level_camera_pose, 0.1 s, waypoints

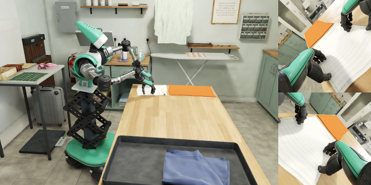R 75 717 1825, 2 100 0, 96 -1 28, 51, tips 15 14 124, 21 79 125, 4 79 125, -12 80 122, -28 82 110. L 73 716 2020, 3 100 -1, -95 3 31, 50, tips 15 -14 125, 21 -79 125, 4 -79 125, -13 -80 122, -28 -82 110. Base. Camera 879, 0 37 93, 100 0 0
R519679706502600500596499528051t500500500i500500500m500500500r500500500l500500500 L518679755503600499405503531050t500500500i500500500m500500500r500500500l500500500 B500500500

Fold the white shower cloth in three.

R519680706502600500596498528050i500501500r500499500 L518680755502600500405503531049t500499500i500501500m500500501r500500501l500501500
